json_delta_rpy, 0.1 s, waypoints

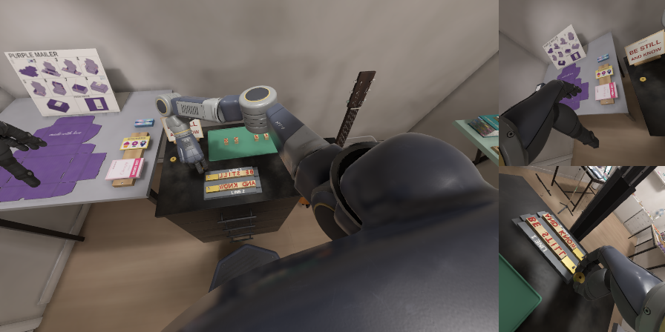R 495 -55 897, 0 0 -100, -100 8 0, 16, tips 14 30 124, 24 61 125, 6 61 125, -10 42 56, -22 42 51. L 511 265 1141, 0 0 -100, -100 0 0, 96, tips 15 12 123, 21 -106 124, 4 -106 125, -13 -107 122, -28 -104 102. Base. Head -31 57. Camera 95 -34 1443, 47 -28 -84, -51 -86 0

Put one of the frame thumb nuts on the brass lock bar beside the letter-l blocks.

{"right": {"position": {"x": -28.1, "y": -4.1, "z": -4.4}, "rotation": {"roll": -0.2, "pitch": 0.3, "yaw": 21.9}, "grip": 0.02, "thumb": {"thumb_x": 1.4, "thumb_y": 19.9, "thumb_z": -6.8}, "index": {"index_x": -2.7, "index_y": -10.1, "index_z": -3.2}, "middle": {"middle_x": -0.2, "middle_y": -9.9, "middle_z": -4.3}, "ring": {"ring_x": 0.4, "ring_y": -1.2, "ring_z": 1.0}, "little": {"little_x": 0.3, "little_y": 0.0, "little_z": -0.1}}, "left": {"position": {"x": 0.0, "y": 0.1, "z": 0.0}, "rotation": {"roll": 0.0, "pitch": -0.1, "yaw": 0.0}}, "base": {"forward": 0.0, "left": 0.2, "turn_left": 0.0}, "head": {"pan": 0.4, "tilt": -0.2}}
